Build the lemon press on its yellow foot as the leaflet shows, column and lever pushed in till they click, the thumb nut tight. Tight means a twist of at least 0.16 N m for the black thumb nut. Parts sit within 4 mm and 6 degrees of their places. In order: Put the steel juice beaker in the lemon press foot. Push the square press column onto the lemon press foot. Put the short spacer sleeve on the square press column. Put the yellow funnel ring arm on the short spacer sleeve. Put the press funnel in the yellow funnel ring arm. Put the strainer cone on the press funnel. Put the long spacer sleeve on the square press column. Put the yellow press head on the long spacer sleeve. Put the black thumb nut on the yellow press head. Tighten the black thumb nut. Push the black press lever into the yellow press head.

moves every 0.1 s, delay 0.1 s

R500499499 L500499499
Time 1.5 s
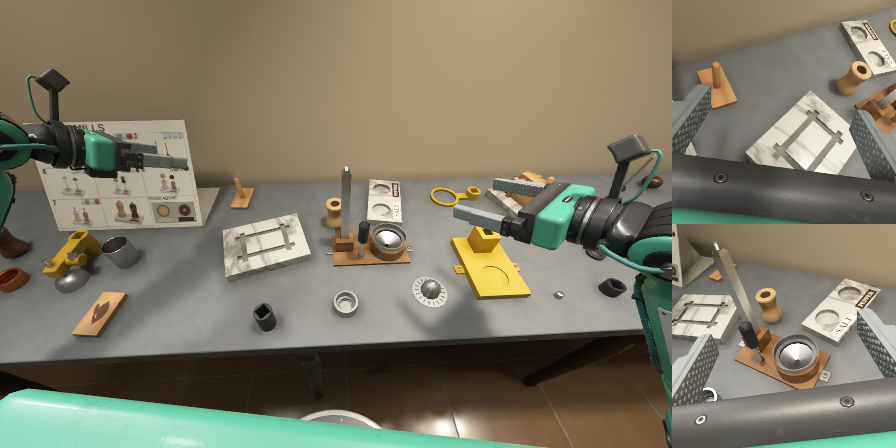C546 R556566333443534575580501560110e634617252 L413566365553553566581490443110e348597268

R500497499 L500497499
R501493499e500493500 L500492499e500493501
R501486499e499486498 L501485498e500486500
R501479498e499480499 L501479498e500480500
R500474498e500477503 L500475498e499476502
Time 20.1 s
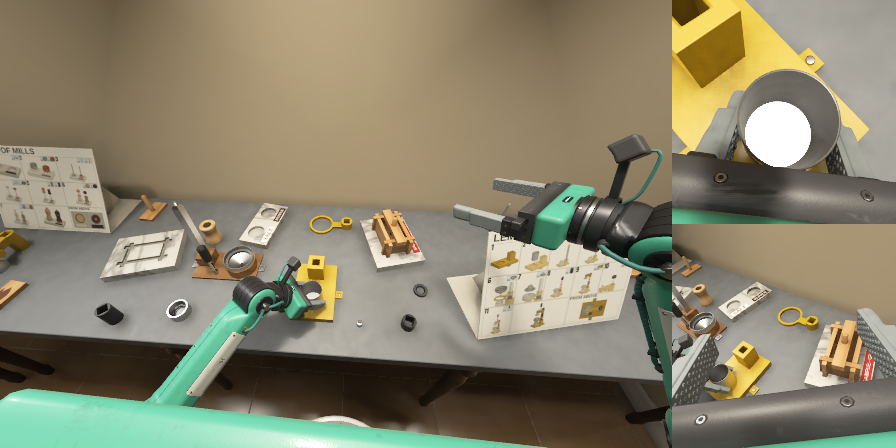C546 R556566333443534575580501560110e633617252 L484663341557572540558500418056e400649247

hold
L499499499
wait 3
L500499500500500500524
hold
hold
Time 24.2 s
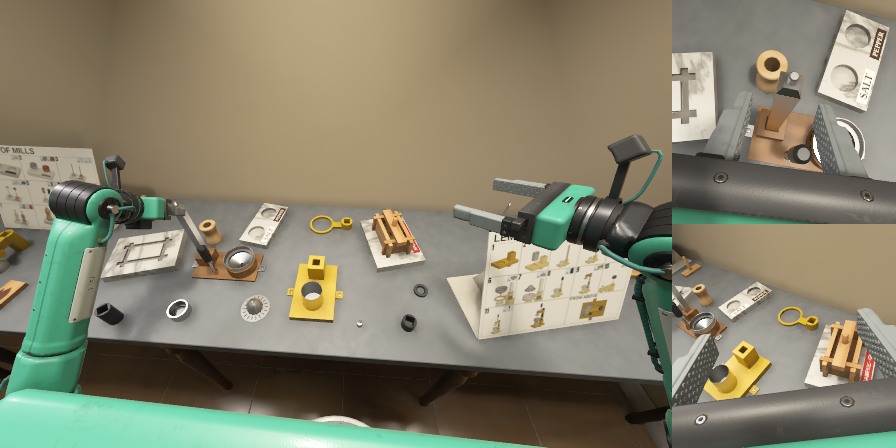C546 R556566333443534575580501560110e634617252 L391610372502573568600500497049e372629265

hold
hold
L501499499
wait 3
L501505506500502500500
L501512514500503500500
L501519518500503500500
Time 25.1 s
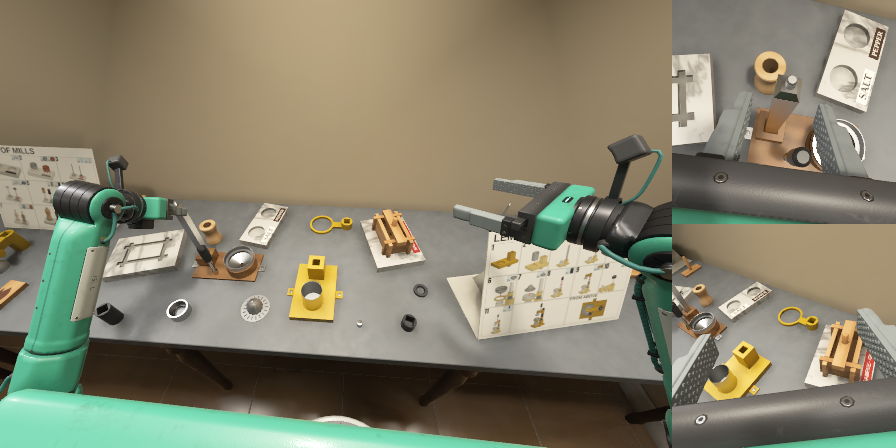C546 R556566333443534575580501560110e634617252 L391612374503573568600500496049e372629266

L501521518501502500500
L501519514
L501514508
L501507503
hold
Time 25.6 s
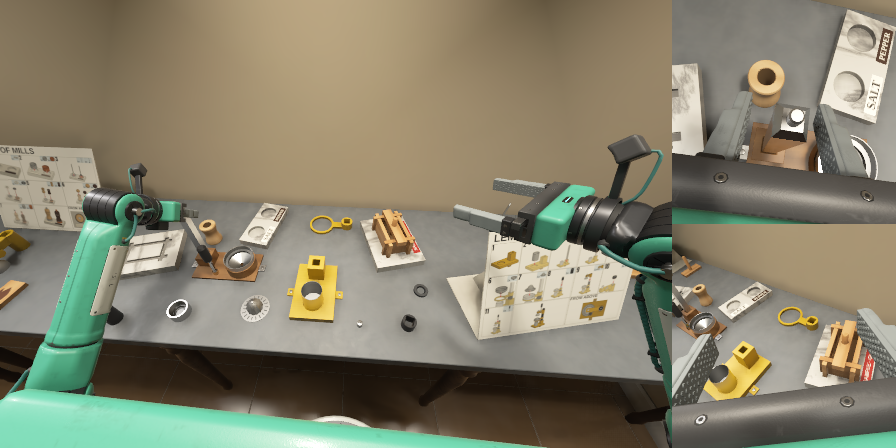C546 R556566333443534575580501560110e634617252 L392622382505573568600500493049e375631267

hold
L500499499500500500460
L500499499500500500460
L500499499500500500460
L500499499500500500476
hold
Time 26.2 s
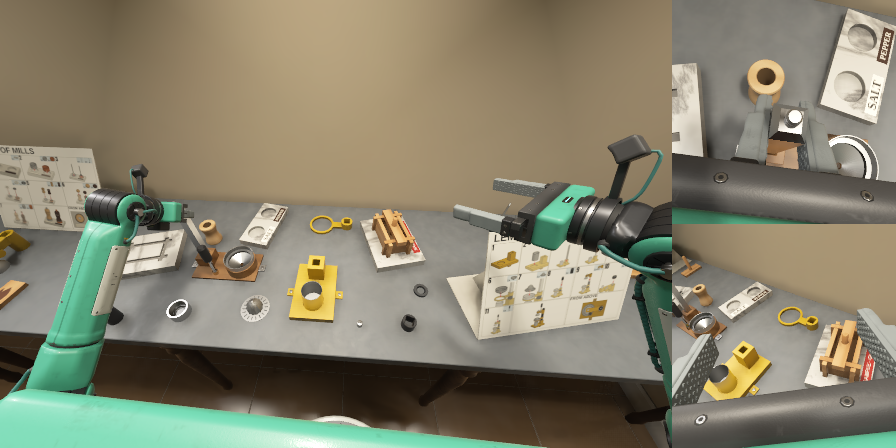C546 R556566333443534575580501560110e634617252 L392622382505573568600500493020e375631267

hold
L500487499e501498507
L500475499e498494513
L501467498e495489518
L501465498e494488518
L504462498502501500500e496488518
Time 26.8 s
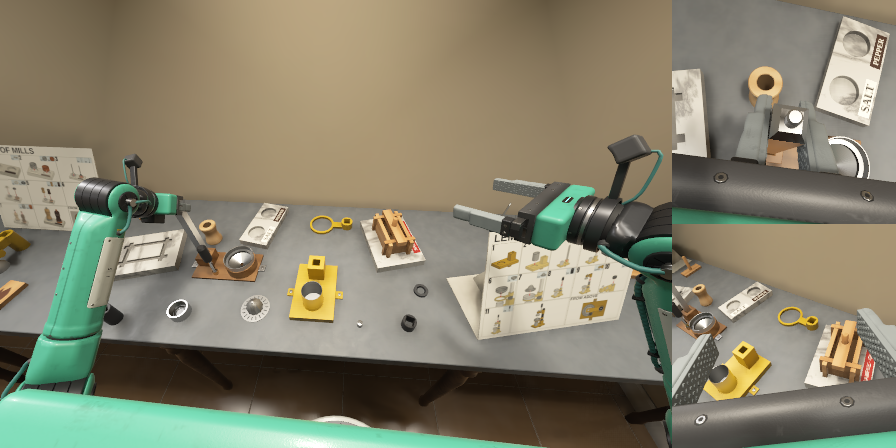C546 R556566333443534575580501560110e634617252 L392614382505573568600500493020e374629271

L509463499504501500500
L518470499507501500500
L527478498509502499500
L538484495507504499500
L546489492504506500500e515507511
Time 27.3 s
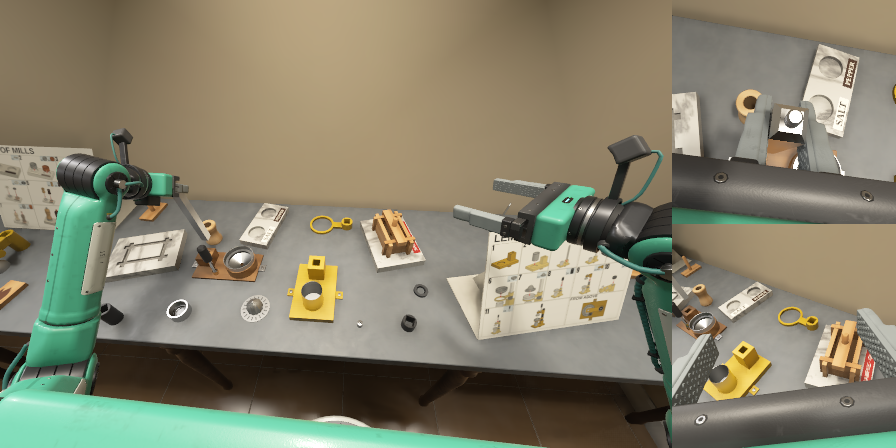C546 R556566333443534575580501560110e634617252 L399598382507567574600500491020e374626278

L552493489502507500500e518507514
L554495487500507500500e518505516
L554496486498508500500e518503518
L554497486497508501500e510495520
L555499485497508501500e502489520
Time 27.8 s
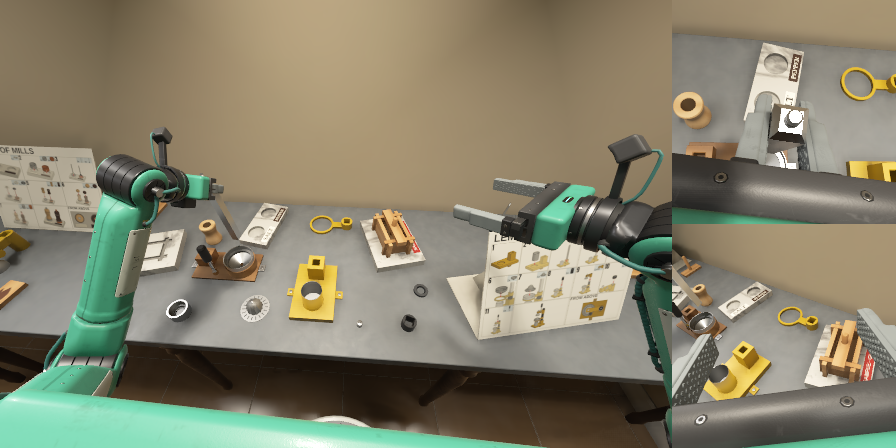C546 R556566333443534575580501560110e633617252 L426595377515565574598500479020e383628285

L553499484497507501500e495481521
L552499482496506500500e494478524
L551499479496505500500e499478527
L549500475497503501500e502478528
L547499472497501501500e504475530
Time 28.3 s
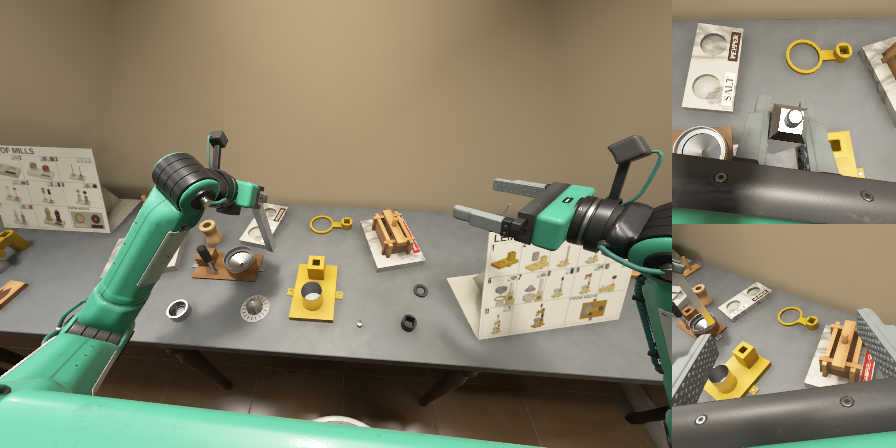C546 R556566333443534575580501560110e634617252 L455595368523570568595500468020e383619297

L542499466497497500500e507473531
L536500461498494500500e512474531
L528501456499489500500e518475532
L521502454499486500500e523473533
L516505463499487500500e518465532
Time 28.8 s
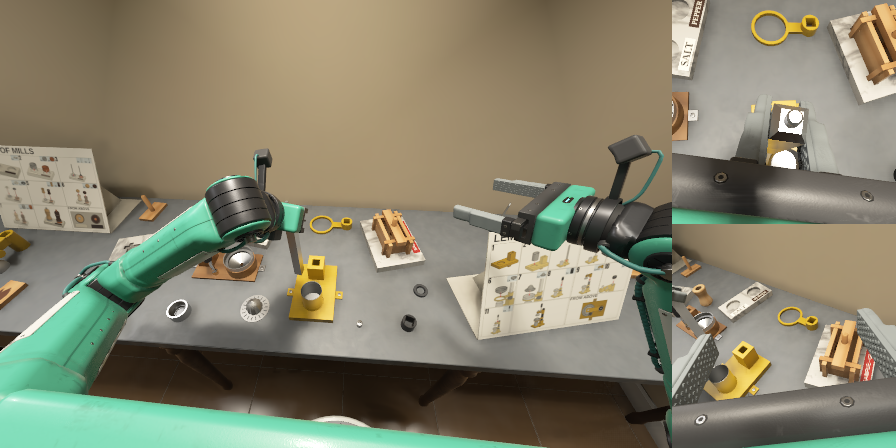C546 R556566333443534575580501560110e633617252 L475596349517572567597500476020e388606313

L511510476499489500500e508455529
L505513492500493500500e499461518
L501512504500496500500e494475508
L499507505e495490501
Le497496500
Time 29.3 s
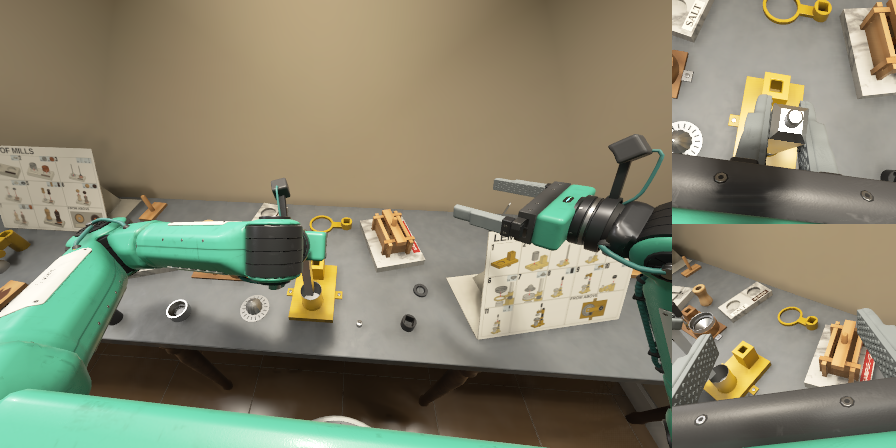C546 R556566333443534575580501560110e633617252 L481601340506572569600500492020e392589325

hold
hold
L500499507e496491501
L500499514e493480503
L500499517e492475504
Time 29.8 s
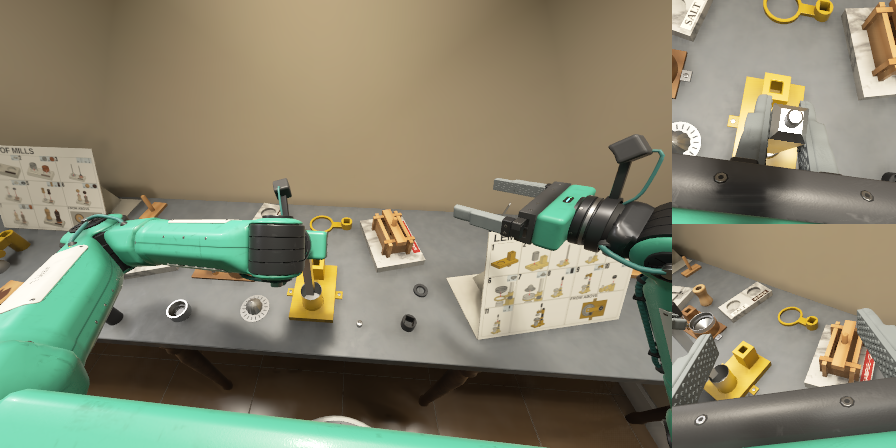C546 R556566333443534575580501560110e633617252 L481602341506573569600500492020e391587325

L501499517e493475504
L501499517e494477503
L501499517e495480502
L500499517e497486501
L500499517e499494500
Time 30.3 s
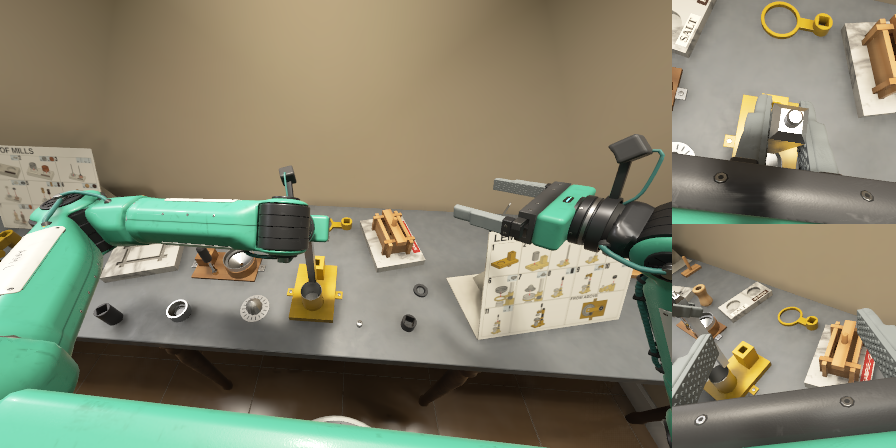C546 R556566333443534575580501560110e633617252 L482603351505573569600500492020e387574327

L501499517e499499500
L501498517e500499500
L501499517e502497501
L501499517
L501500514
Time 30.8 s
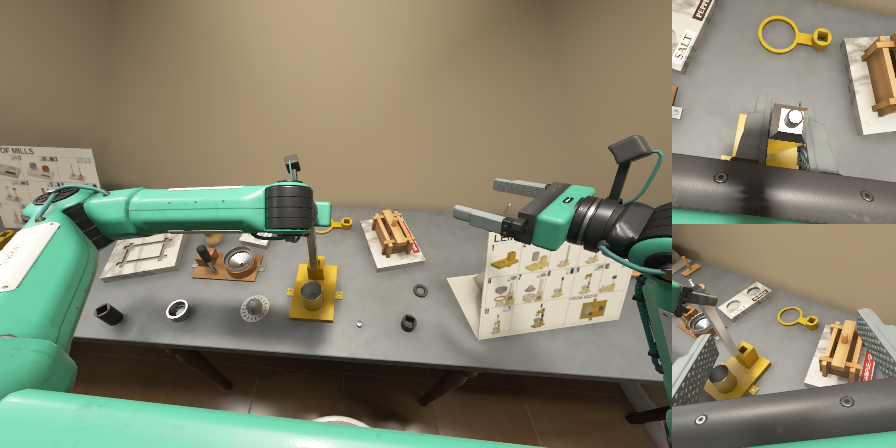C546 R556566333443534575580501560110e633617252 L483603361505573569600500492020e387572327

L500500511
L499503506
L499505501
L499506498
L500505498
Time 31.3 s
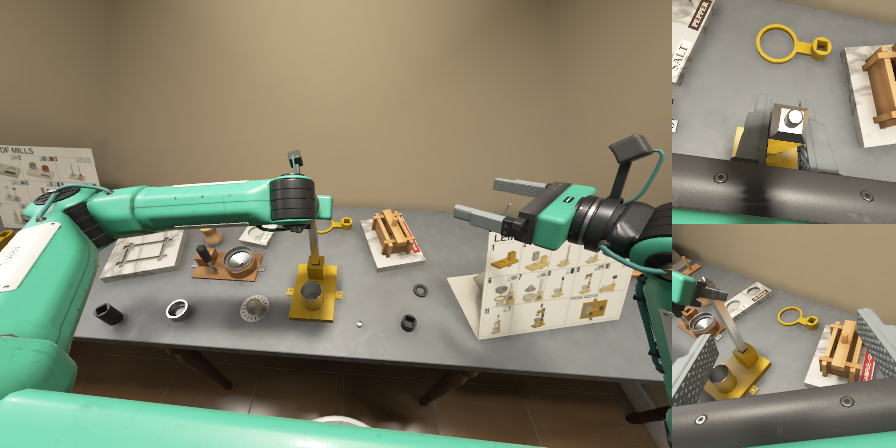C546 R556566333443534575580501560110e633617252 L483605367505573569600500492020e387573327

L500503498
hold
hold
hold
hold
L499508499
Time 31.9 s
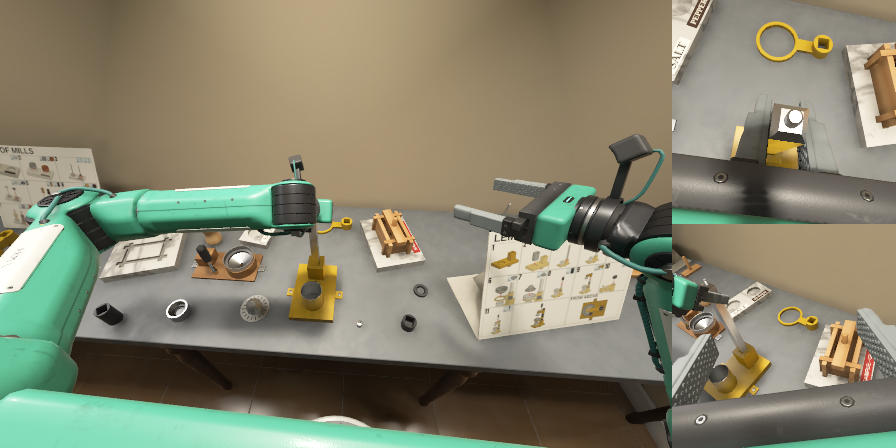C546 R556566333443534575580501560110e633617252 L483607367505572569600500492020e387574327

L499517499
L499521499
L499519498
L499516498
L499511499
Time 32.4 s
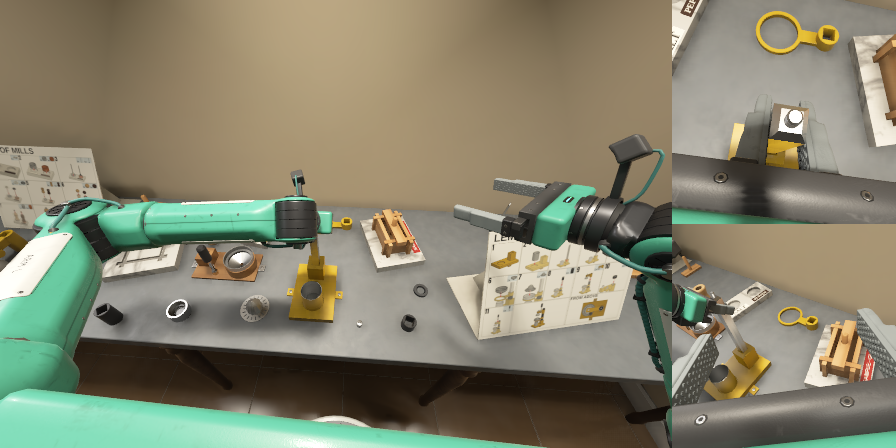C546 R556566333443534575580501560110e633617252 L483617367506572569600500492020e387579325

L499507499
L499510499e501503499
L499511500e502501500
hold
hold
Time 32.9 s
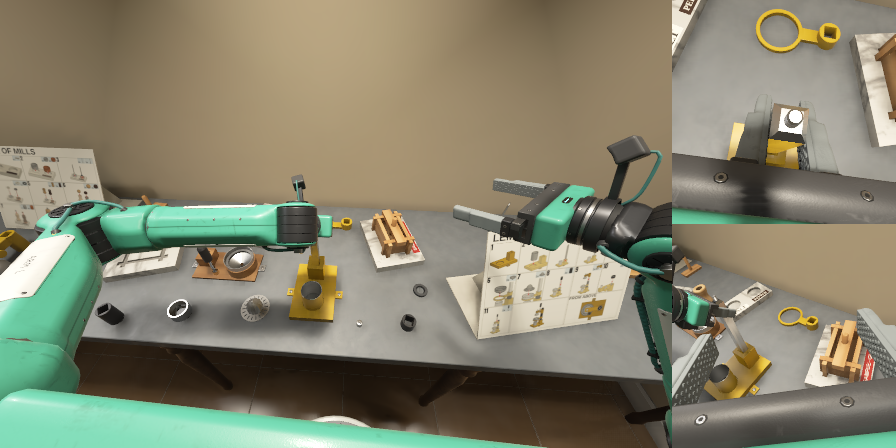C546 R556566333443534575580501560110e633617252 L483618368505572569600500492020e387580326

hold
L499506500
L499502500
L499499500
L499496499
hold
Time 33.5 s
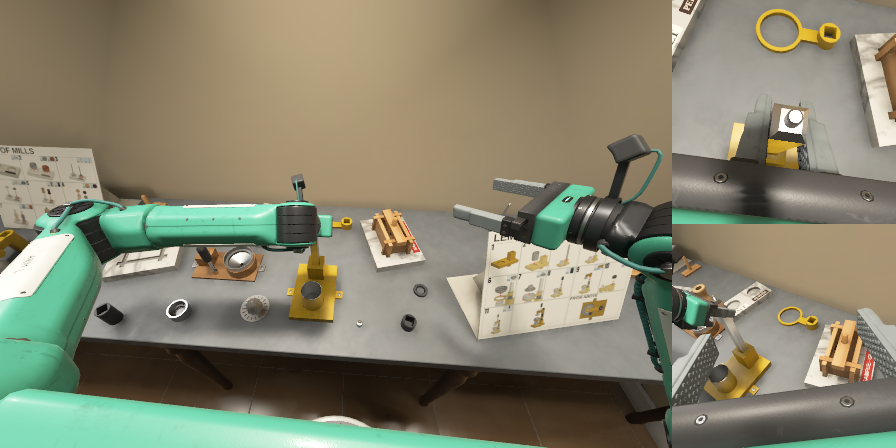C546 R556566333443534575580501560110e633617252 L483618367506572569600500492020e387579326

L499495499
hold
hold
L499498498500500500500
hold
hold
hold
L499499499500500500522
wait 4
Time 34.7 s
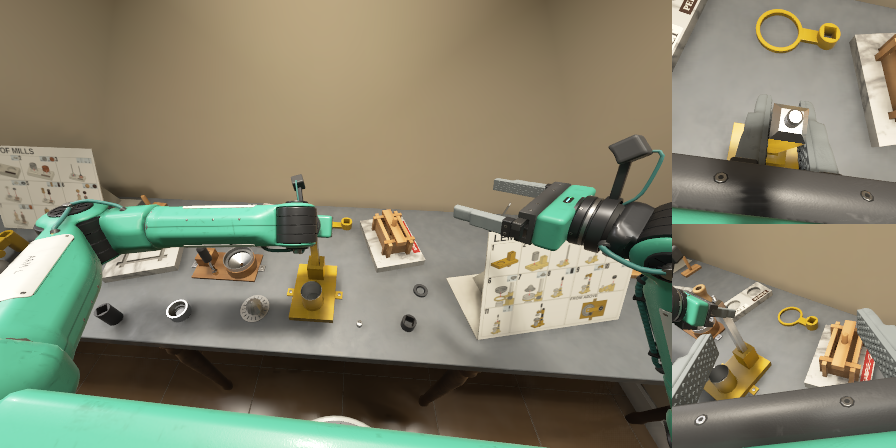C546 R556566333443534575580501560110e633617252 L483618367506572569600500492020e387580325

hold
hold
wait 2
R500498503497500498496 L499490489
R500497507494500496488 L499479478500500500503
R501496511492501493500 L500471471500501500500
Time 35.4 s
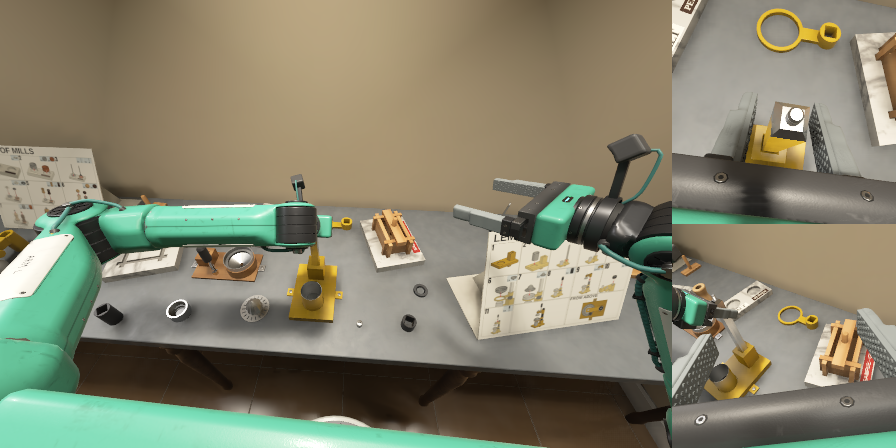C546 R556566334444536575580501560106e634616253 L483617365506572569600500492042e387579325

R502496513489501491492 L503469468500503500511
R503495515488501490500 L510469472500508499500
R503495516488501490493 L517470478501513499508e503483506
R502495515488501491500 L522476482501516499500
R502495512489502492497 L524484485501518499504
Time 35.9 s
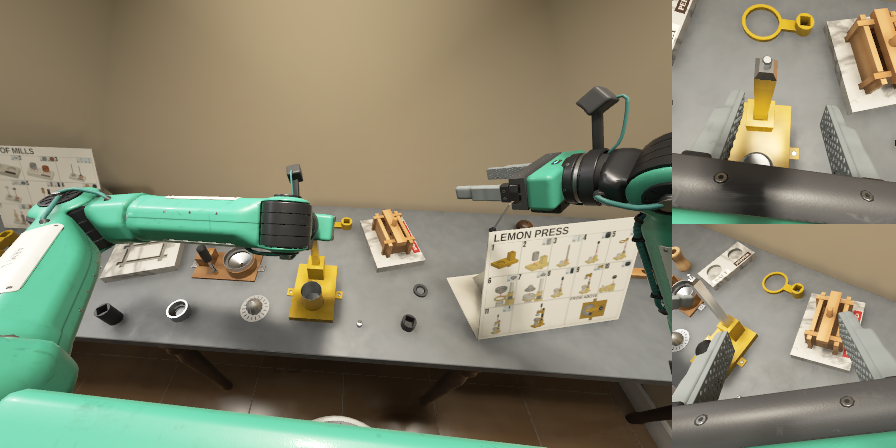C546 R558564342452558566581500558083e637600271 L487601351514571569598499481061e388573328

R501496509492501493500 L525496485502519498500
R500497505495501495500 L525506485502519498500
R500498502497500498500 L525516484502519498500
L526521484501519498503
R500499499500500500500 L526525483501520498500e498514496
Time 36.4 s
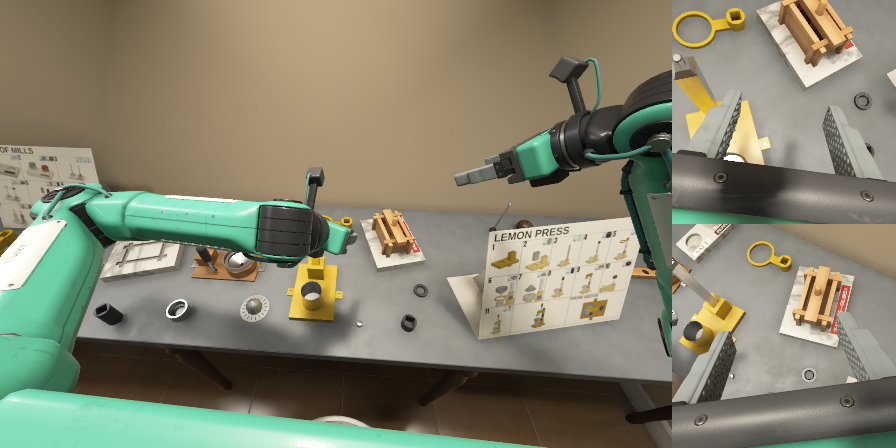C546 R559562346460571558582500557080e635592282 L501601343538569562586498449065e389574328

L525529483502520498500e499515495
L524532483502519497500e500519494
L524534483501519497500e502518495
L525535483501520498500
L525535483502519498500
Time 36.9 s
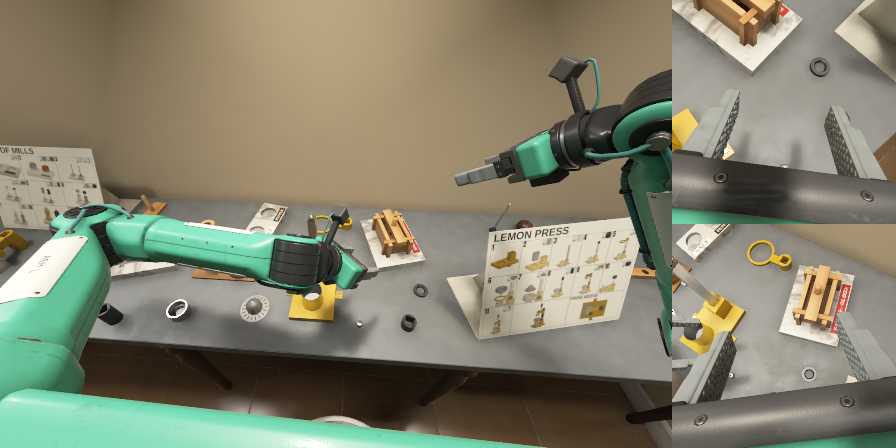C546 R559563346460571558582500557080e635592282 L514617335560566546563498422068e390583326

L524535483502519498500
L524536483501519498500e511511501
L525538483501520498500e515507504
L525540483502519498500e519507506
L525543486501516498500e523511505
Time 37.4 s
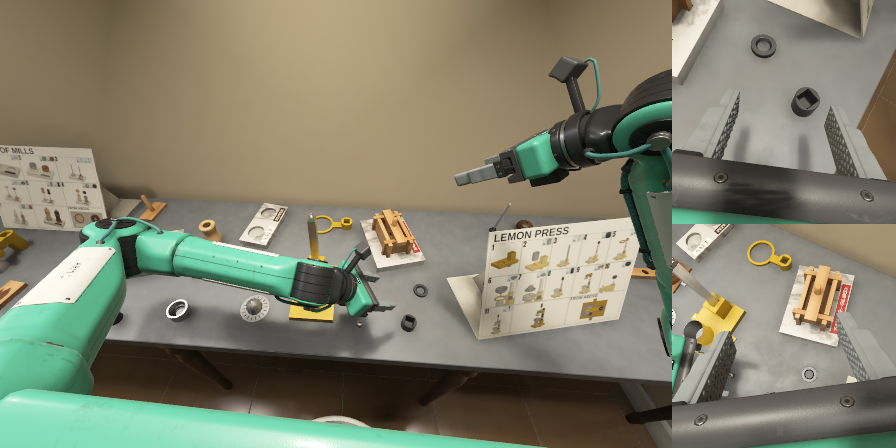C546 R559563346460571558582500557080e635592282 L528636326574563523531499405068e396590326

L523543490501512499500e525515503
L517535495e519519498
L511525498500502500500e511522494
L505513499e505514495
Le501504498
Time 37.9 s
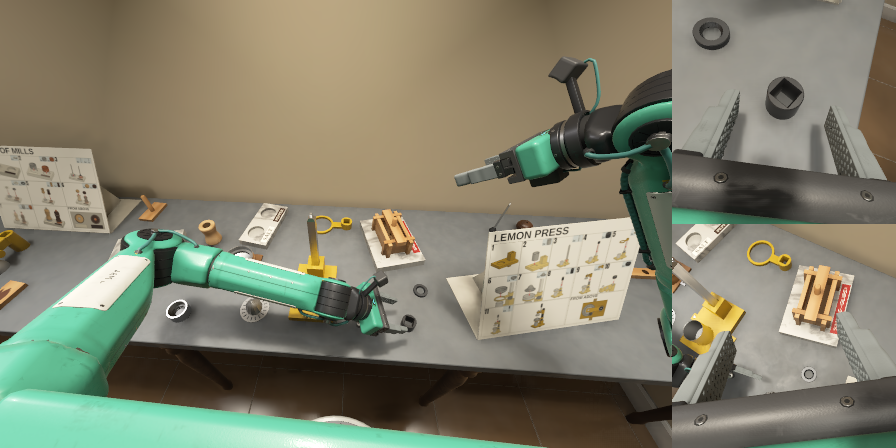C546 R559563346460571558582500557080e634592282 L539656321578562510513500401068e406599326

hold
hold
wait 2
R498499498 L498499500
hold
R498498498
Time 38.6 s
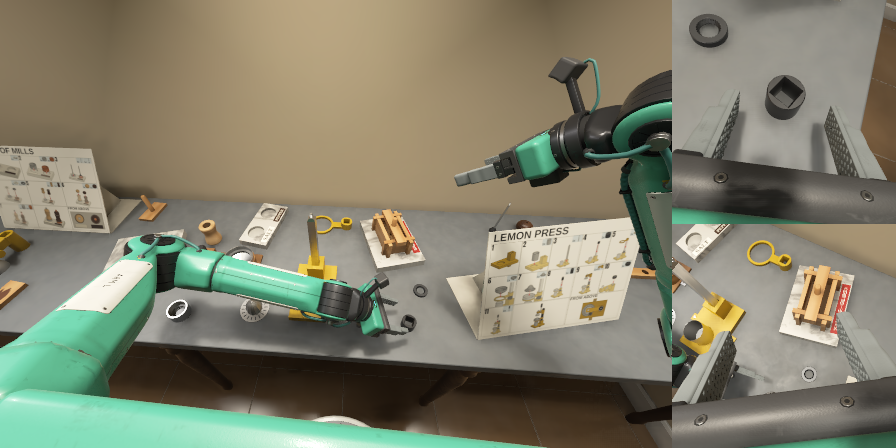C546 R559563346460571558582500557080e635592282 L539657321578562510513500401068e406601325

hold
hold
hold
L507506499
L515513499
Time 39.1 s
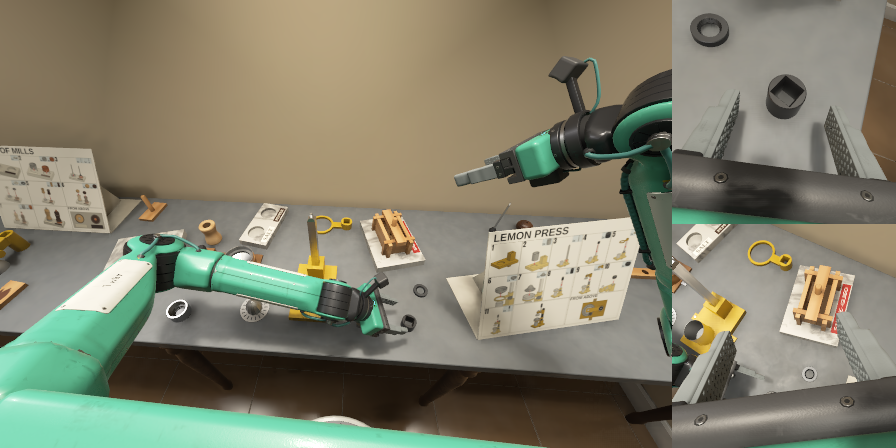C546 R559563346460571558582500557080e635592282 L539658322578562510513500401068e406601325

L519518499
L518521500
L514520500
L509516500e509516492
L503508500e504512493
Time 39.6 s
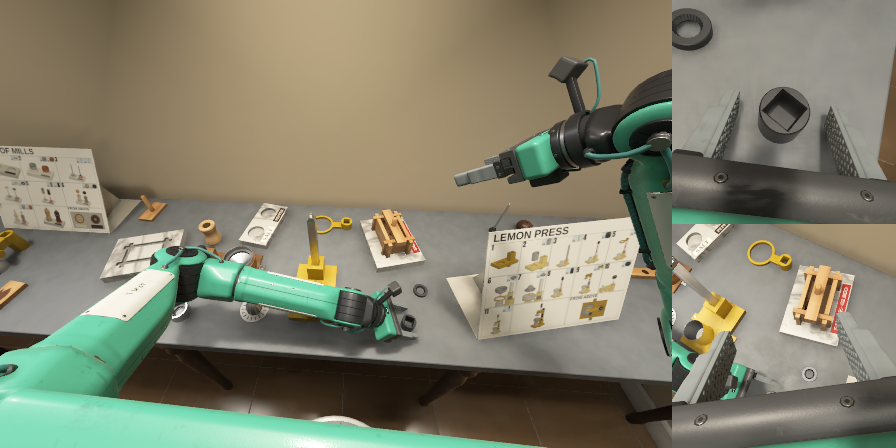C546 R559563346460571558582500557080e634592282 L548668322578562510513500401068e415608323

L500502499
hold
L499499499500500500460
L499499499500500500460
L499499499500500500460
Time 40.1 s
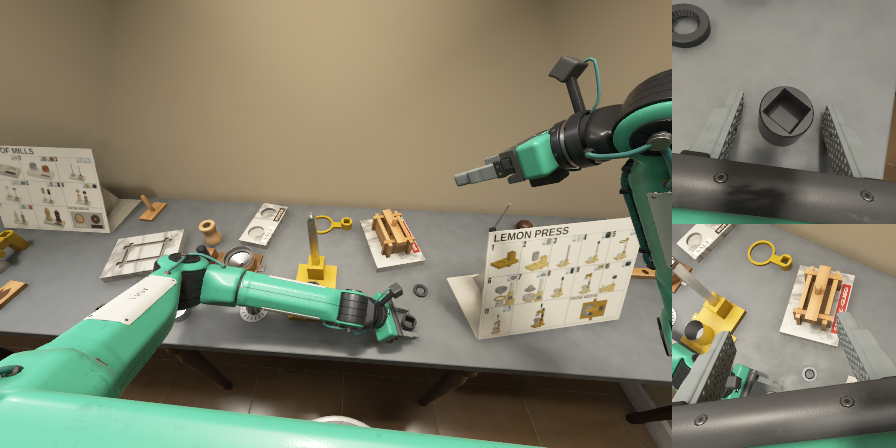C546 R559562346460571558582500557080e634592282 L549669322578562510513500401051e416611321

L499499499500500500460
hold
hold
L498486499
L495472499
L484463497501499500500
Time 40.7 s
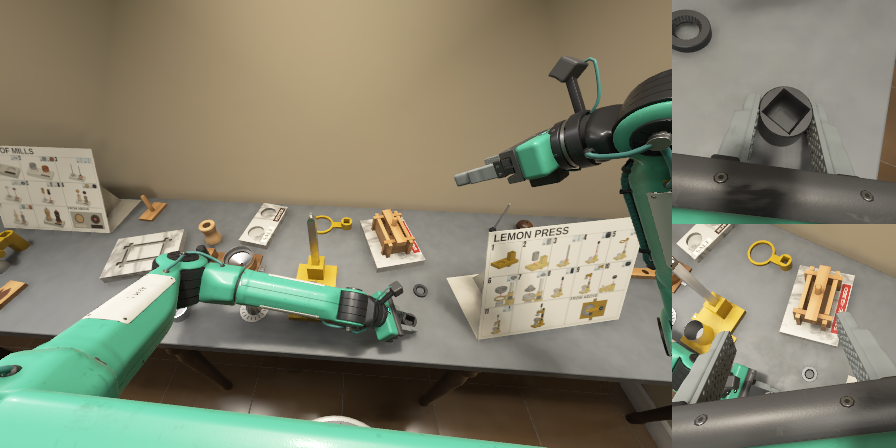C546 R559563346460571558582500557080e634592282 L549666322578562510513500401036e415611322

L472461494500498499500e470482503
L461462493500497499500e461481499
L456464493500496500500e457480495
L454465497500496500500
L455465502500496500500
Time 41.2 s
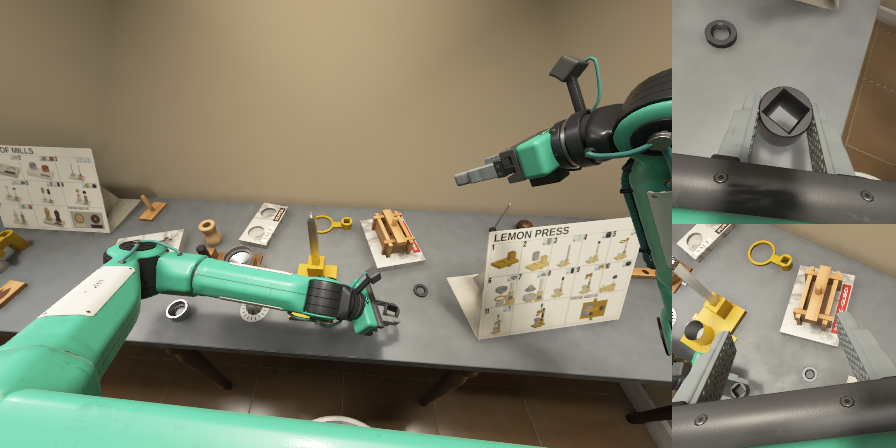C546 R559562346460571558582500557080e635592282 L531646320577562515519500402036e399602322

L456465507500495500500e457469491
L457464512500495500500
L457464515500495500500
L458464517500495500500
L460464519500495500500e464460483
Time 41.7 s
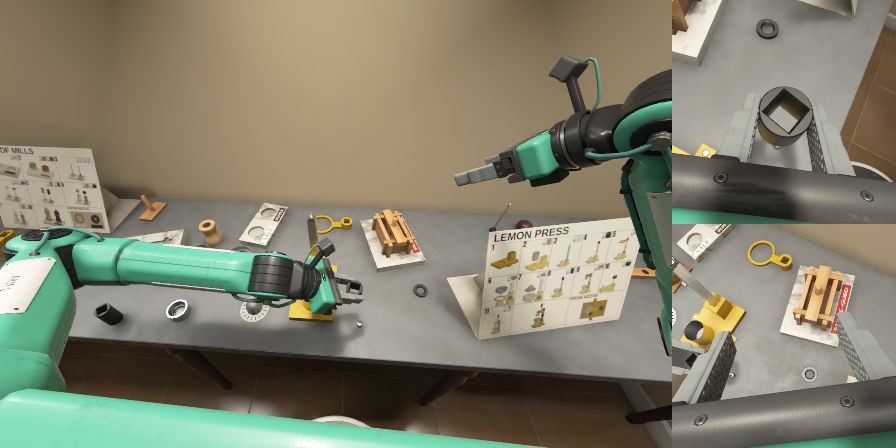C546 R559562346460570558582500557080e635592282 L508628326576562522527500404036e375586316

L460464521500494500500e466457481
L461465522500494500500
L461465523500495500500
L461465524500495500500
L461464524500494499500
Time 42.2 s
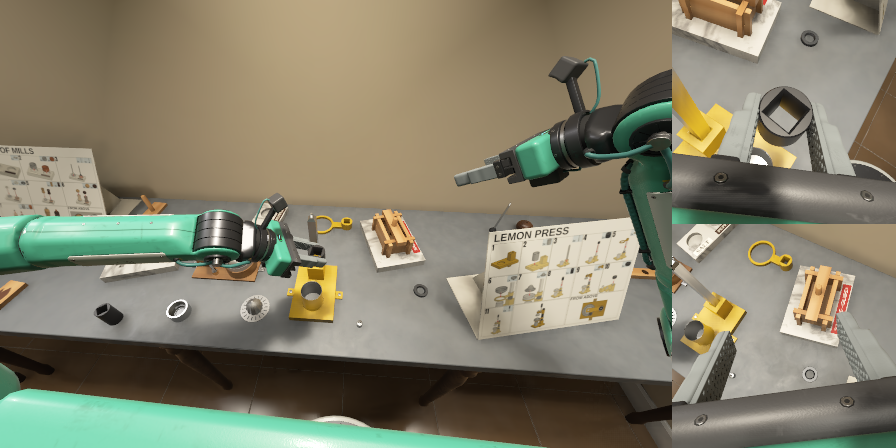C546 R559562346460571558582500557080e635592282 L487609338573562529537500407036e357566304

L462465524500494500500
L464467524500495500500e484482476
L472475523500495500500e490487485
L482486520500496500500e497494495
L495498516e503500506
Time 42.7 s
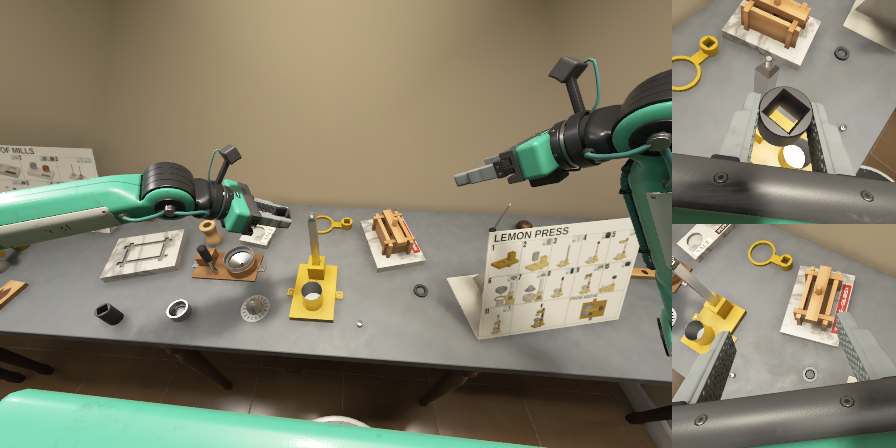C546 R559562346460571558582500557080e635592282 L469594352570562536546500411036e347555290

L505507511500499500500e506502511
L506507505
hold
hold
hold
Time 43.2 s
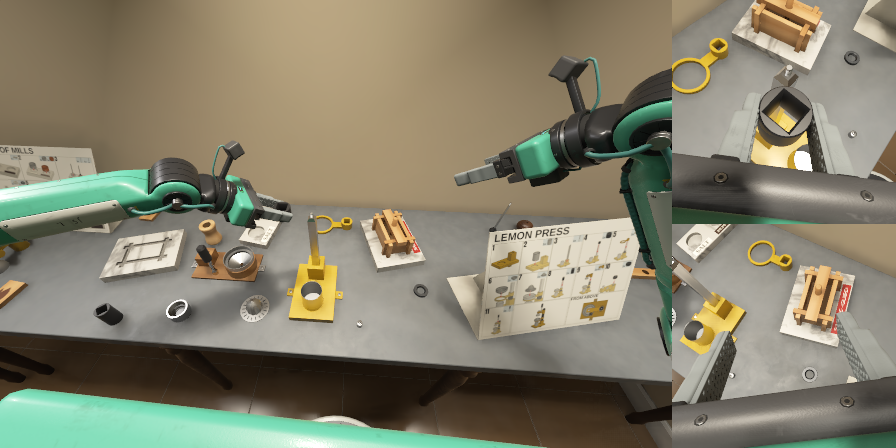C546 R559562346460571558582500557080e635592282 L470595356569562537547499412036e348555292

hold
hold
L501500499
L502499499
hold
